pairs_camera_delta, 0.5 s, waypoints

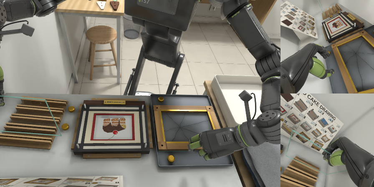R -382 18 514, -9 76 65, -4 65 -76, 0, tips 15 42 123, 24 52 126, 7 53 125, -10 40 61, -21 40 55. L 201 169 622, -10 49 86, 99 -5 15, 46, tips 15 -16 125, 24 -77 126, 6 -77 125, -10 -40 66, -21 -39 59. Base. Camera 1452, 9 -66 -75

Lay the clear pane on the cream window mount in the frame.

R: position x=+1 y=-8 z=-10 rotation rx=-0.1 ry=+0.4 rz=-0.3 thumb thumb_x=+10 thumb_y=+50 thumb_z=-40 index index_x=-9 index_y=-31 index_z=-19 middle middle_x=-3 middle_y=-26 middle_z=-19 ring ring_x=+0 ring_y=+1 ring_z=-4 little little_x=+0 little_y=+1 little_z=-3 | L: position x=+0 y=+0 z=+0 grip=-1 thumb thumb_x=+0 thumb_y=+0 thumb_z=+0 index index_x=+0 index_y=+0 index_z=+0 middle middle_x=+0 middle_y=+0 middle_z=+0 ring ring_x=+0 ring_y=+0 ring_z=+0 little little_x=+0 little_y=+0 little_z=+0 | base forward=+0 left=+0 turn_left=+0.0
